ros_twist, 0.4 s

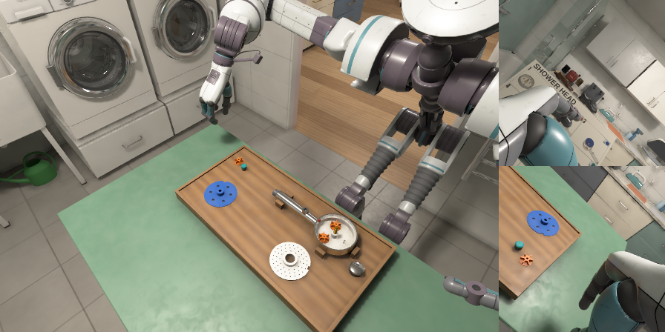R 537 -461 117, -14 -13 -98, 98 10 -15, 17, tips 21 32 153, 23 84 154, 9 54 93. L 759 310 276, 49 -85 -19, -87 -49 -7, 119, tips 21 13 152, 30 -130 154, 6 -130 154. Camera 1011 208 701, -46 -52 -71, -72 70 -5

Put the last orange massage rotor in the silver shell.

right_twist: {linear: {x: 0.022, y: 0.055, z: -0.025}, angular: {x: 0.10, y: -0.08, z: -0.10}}
right_gripper: {position: 0.017}
right_thumb: {thumb_x: 0.000, thumb_y: 0.000, thumb_z: 0.000}
right_index: {index_x: 0.000, index_y: 0.000, index_z: 0.000}
right_middle: {middle_x: 0.000, middle_y: 0.000, middle_z: 0.000}
left_twist: {linear: {x: 0.000, y: 0.000, z: 0.000}, angular: {x: 0.00, y: 0.00, z: 0.00}}
left_gripper: {position: 0.119}
left_thumb: {thumb_x: 0.000, thumb_y: 0.000, thumb_z: 0.000}
left_index: {index_x: 0.000, index_y: 0.000, index_z: 0.000}
left_middle: {middle_x: 0.000, middle_y: 0.000, middle_z: 0.000}
